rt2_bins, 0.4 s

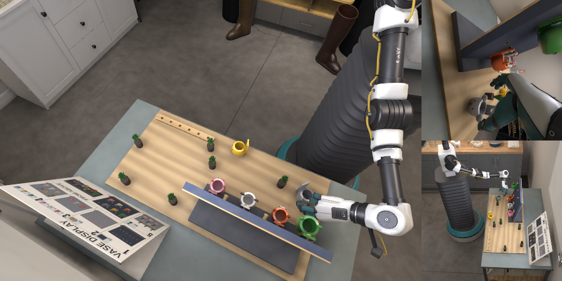R 510 -275 98, -56 -18 -81, 31 -95 0, 85, tips 15 -3 125, 24 97 125, 6 97 125, -10 40 66, -21 39 60. Base. Camera 805 -565 914, -49 -11 -86, -20 98 -1

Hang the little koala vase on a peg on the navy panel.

0 114 123 106 128 126 128 54 127 131 128 128 124 128 128 124 128 128 128 128 128 128 128 128 128 128
